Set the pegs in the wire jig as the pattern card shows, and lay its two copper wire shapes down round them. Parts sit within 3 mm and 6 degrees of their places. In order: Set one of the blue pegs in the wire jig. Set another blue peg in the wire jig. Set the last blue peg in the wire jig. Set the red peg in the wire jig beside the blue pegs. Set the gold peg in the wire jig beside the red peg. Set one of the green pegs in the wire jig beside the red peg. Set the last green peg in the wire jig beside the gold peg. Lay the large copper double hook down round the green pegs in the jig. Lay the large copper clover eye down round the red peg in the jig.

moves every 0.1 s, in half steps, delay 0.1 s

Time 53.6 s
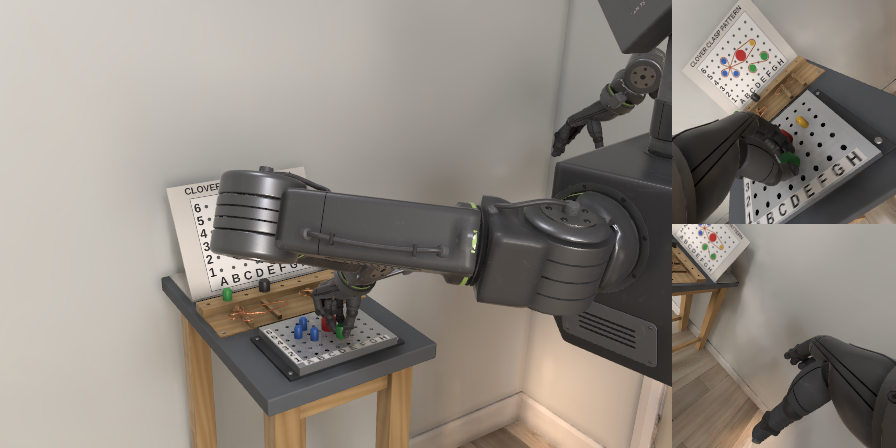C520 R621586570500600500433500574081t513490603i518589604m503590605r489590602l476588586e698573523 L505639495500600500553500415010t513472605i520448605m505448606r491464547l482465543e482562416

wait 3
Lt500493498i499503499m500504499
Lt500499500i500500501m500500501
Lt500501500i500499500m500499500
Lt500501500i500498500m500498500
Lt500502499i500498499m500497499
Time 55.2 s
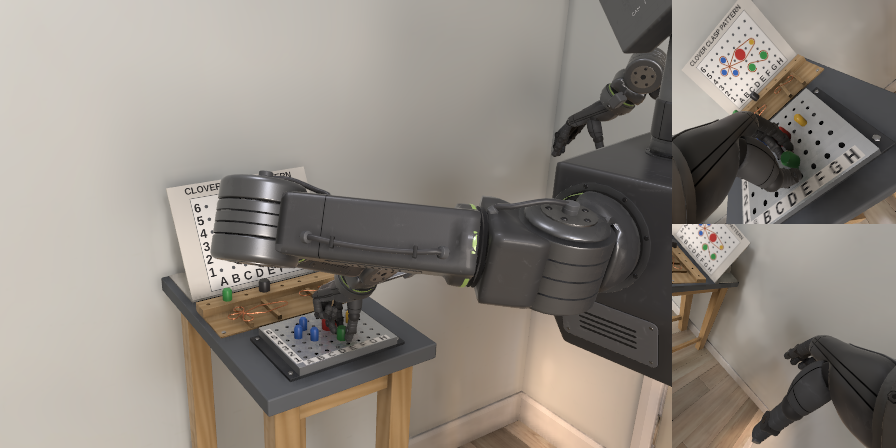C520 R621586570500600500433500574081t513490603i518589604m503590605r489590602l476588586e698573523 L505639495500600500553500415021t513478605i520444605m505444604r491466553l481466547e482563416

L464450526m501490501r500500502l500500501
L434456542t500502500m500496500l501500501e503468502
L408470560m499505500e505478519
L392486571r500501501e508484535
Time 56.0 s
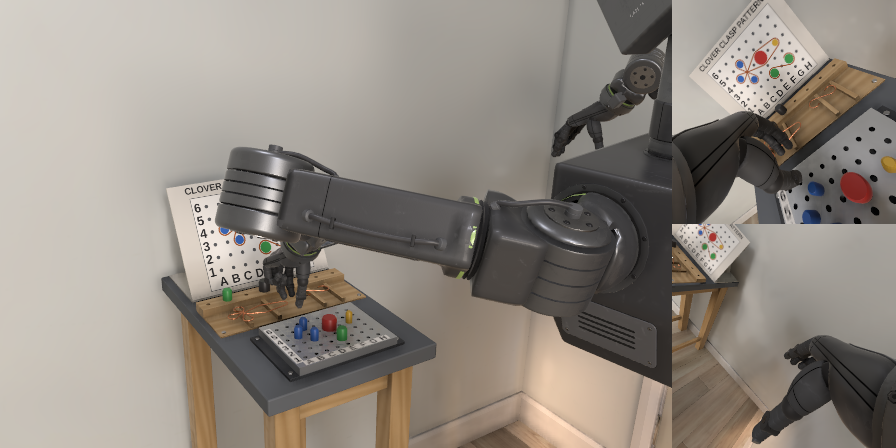C520 R621586570500600500433500574081t513490603i518589604m503590605r489590602l476588586e698573523 L482632511501600499553499415027t513480605i520441605m506440606r491467556l482467550e483557422

L382498575
L392500571
L405502563
L427508546
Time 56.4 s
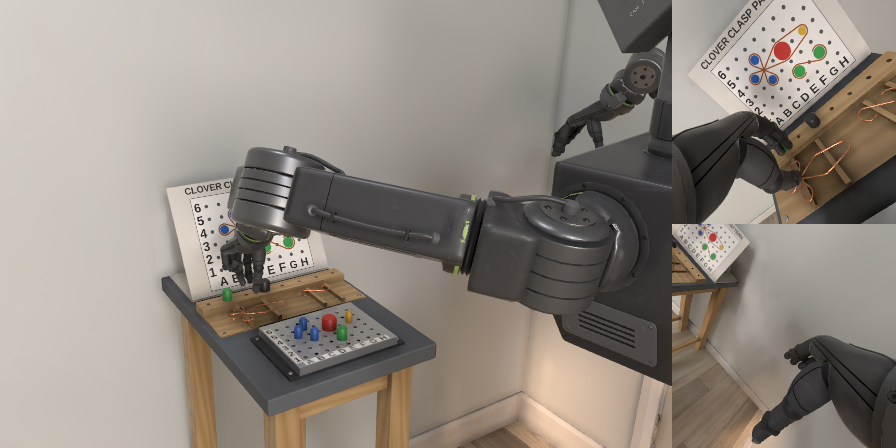C520 R621586570500600500433500574081t513490603i518589604m503590605r489590602l476588586e698573522 L462631524501600499553499415027t513480605i520441605m506440606r491467556l482467550e486561434

L452514527
L474516513
L488512505
hold
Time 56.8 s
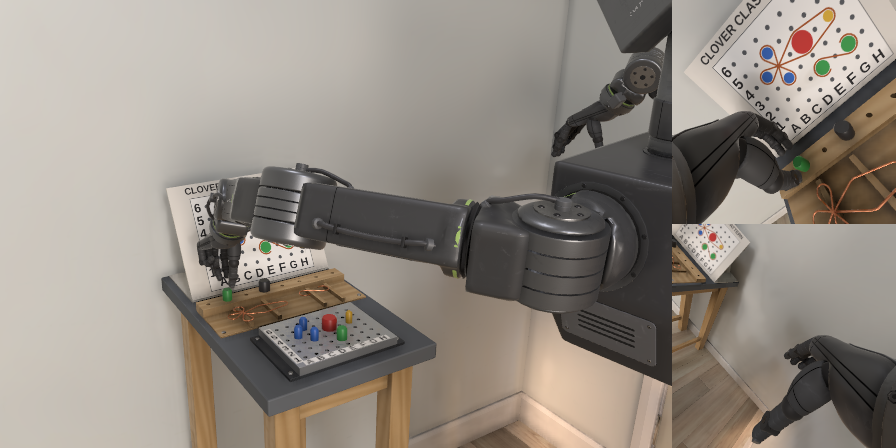C520 R621586570500600500433500574081t513490603i518589604m503590605r489590602l476588586e698573522 L452633530501600499553499415027t513480605i520441605m506440606r491467556l482467550e490568443

hold
hold
hold
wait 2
L500498496
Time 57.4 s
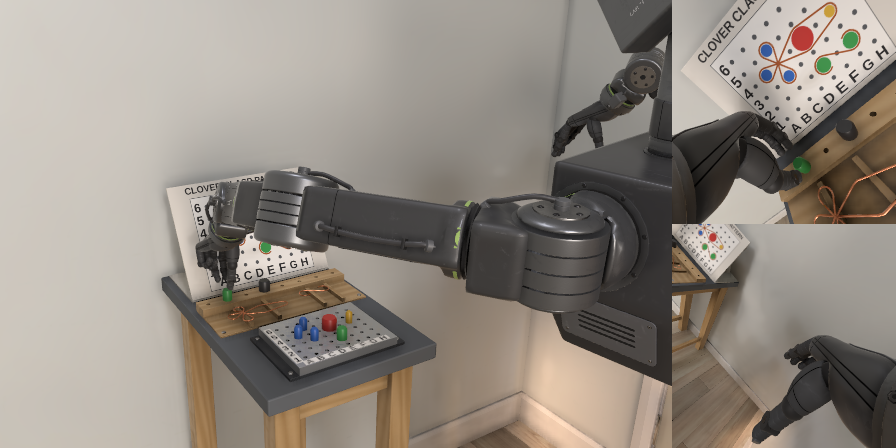C520 R621586570500600500433500574081t513490603i518589604m503590605r489590602l476588586e698573522 L452634531500600500553500415027t513480605i520441605m506440606r491467556l482467550e490569443

hold
hold
L502498497
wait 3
L501508498
L503516499
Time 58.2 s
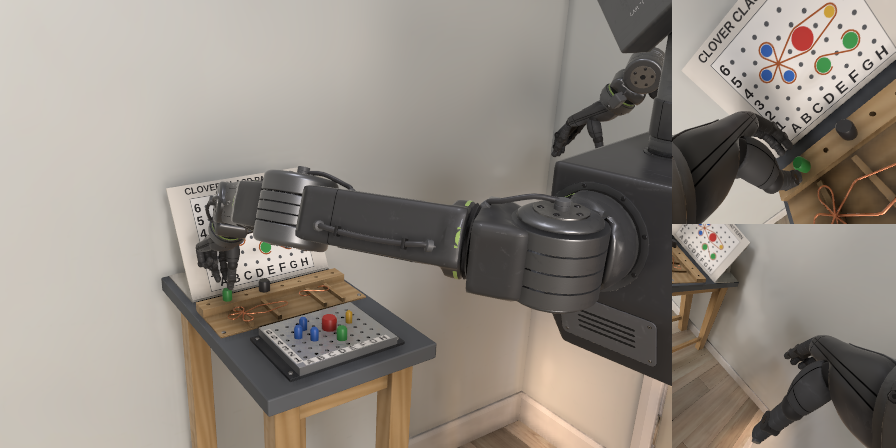C520 R621586570500600500433500574081t513490603i518589604m503590605r489590602l476588586e698573522 L452634530500600500553500415027t513480605i520441605m506440606r491467556l482467550e490569443

L503524499
L503526499t500497500i500502500m500504500
L501524498t500494500i500505500m500506500
L501520498m500506500
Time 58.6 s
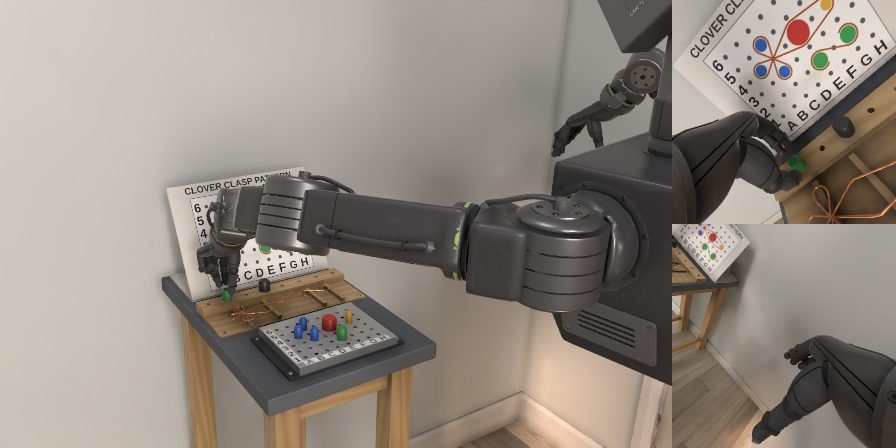C520 R621586570500600500433500574081t513490603i518589604m503590605r489590602l476588586e698573522 L452637531500600500553500415026t513480605i520441605m506441606r491467556l482467550e490571444

Lt500495500i500505500m500506500
L502506497t500495500i500505500m500506500
Lt500495500i500505500m500506500
Lt500500499i499505500m500501499
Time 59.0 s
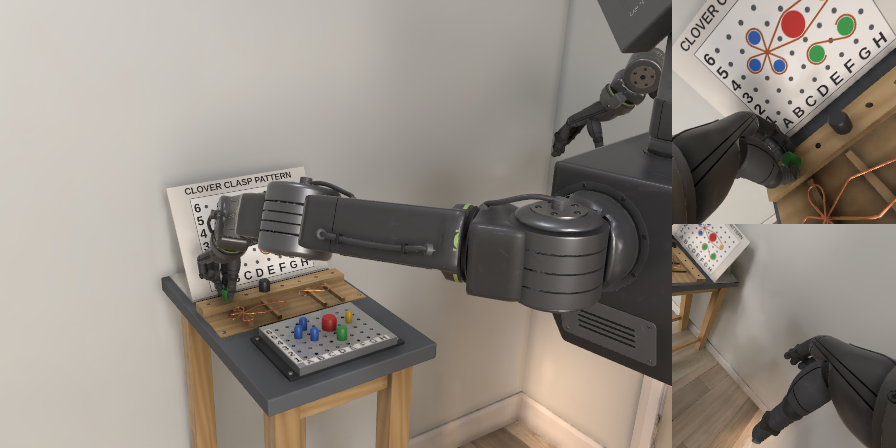C520 R621586570500600500433500574081t513490603i518589604m503590605r489590602l476588586e698573522 L452640531500600500553500415013t513474605i520447605m506448606r491467556l482467550e491573445

Lt500494498i499501499m499503498r500500499l501500499
Lt501489496i499502498m499505497r500500498l501499498
Lt501487496i499503498m499506497r500500497l501500498
Lt501490497m500505498l501500498
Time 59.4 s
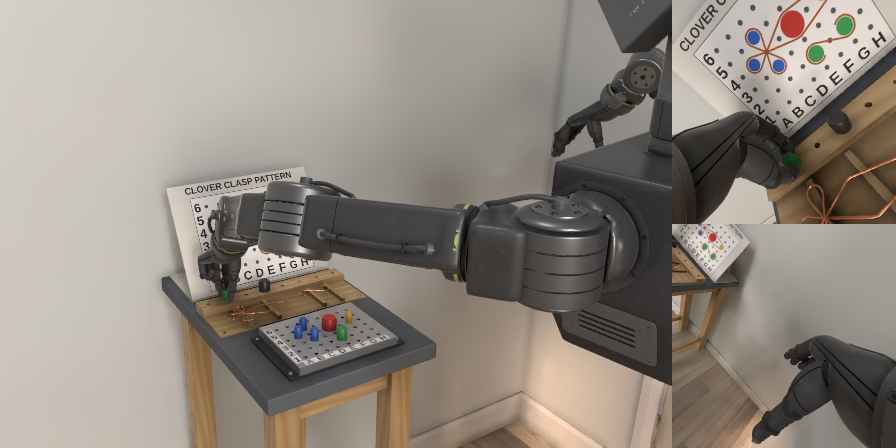C520 R621586570500600500433500574081t513490603i518589604m503590605r489590602l476588586e698573522 L452640531500600500553500415012t513474604i520448605m505449605r491467555l482467550e491573445

L499490497r500500497l500500498
L499476497i499505499l500500498
L511458493r500500498l500500498
Re498498503 L531442483t500490497m500506498r500500498l500499498e483444469
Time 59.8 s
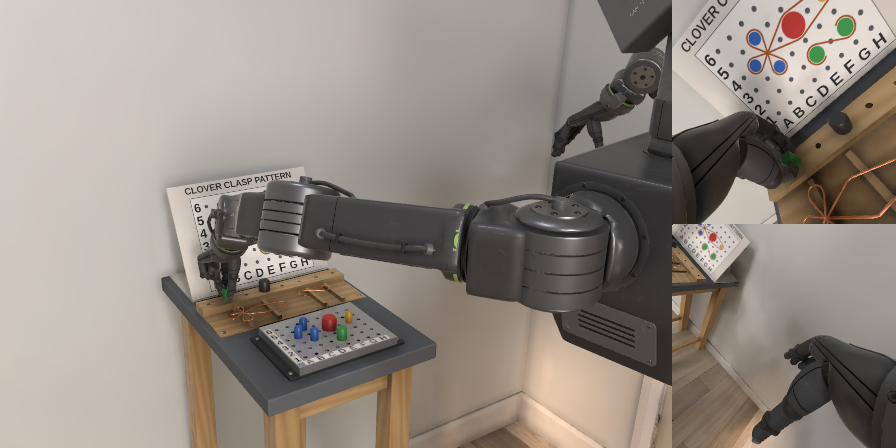C520 R621586570500600500433500574081t513490603i518589604m503590605r489590602l476588586e698573522 L452639531500600500553500415011t513473604i520448605m505449605r491467552l482467547e491573444

L559444467r500500498e477430452
L588458452t500488497r500500498l500499498e478424443
L610478439t500487496i499506498m499507497r500499498e479438437
L622490434l500499498e484448440
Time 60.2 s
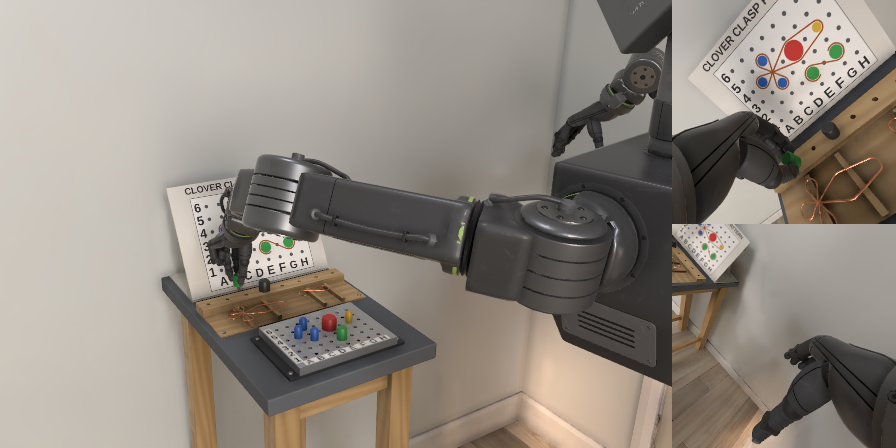C520 R621586570500600500433500574081t513490603i518589604m503590605r489590602l476588586e698573522 L460631527499600500553501415011t513473604i520448605m505449606r492467550l482466545e487562437

L624496433r500499499e487464446
L626500434m500507497r500499499e490478457
L626500434e492488465
L626500434e494490471
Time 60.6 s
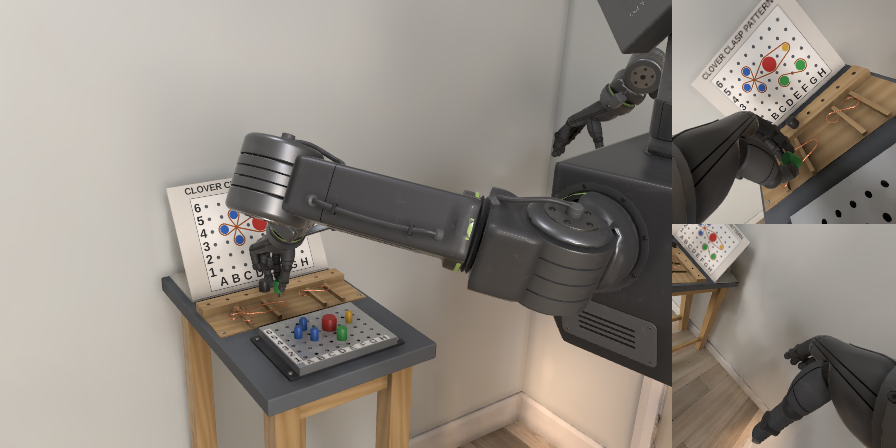C520 R621586570500600500433500574081t513490603i518589604m503590605r489590602l476588586e698573522 L480629517499600500553501415011t512472604i520448605m505449606r492466548l482465543e485555428

L623500435e497494482
L621502439e498498492
L609510443e499504502
L590520453e500512512
